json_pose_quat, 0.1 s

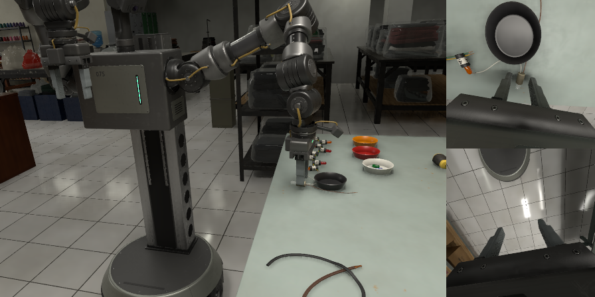R 451 74 291, 0 0 -100, 0 100 0, 71. L 301 637 29, 0 0 -100, 99 -16 0, 36. Camera 1174 672 424, -90 -27 -33, -26 96 -5
{"right": {"position": [0.451, 0.074, 0.291], "rotation": [0.000, 0.000, 1.000, 0.000], "gripper": 0.071}, "left": {"position": [0.301, 0.637, 0.029], "rotation": [0.000, -0.762, -0.648, 0.002], "gripper": 0.036}}

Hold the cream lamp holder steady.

{"right": {"position": [0.451, 0.073, 0.291], "gripper": 0.037}, "left": {"position": [0.301, 0.637, 0.016], "rotation": [0.001, -0.764, -0.645, 0.002]}}
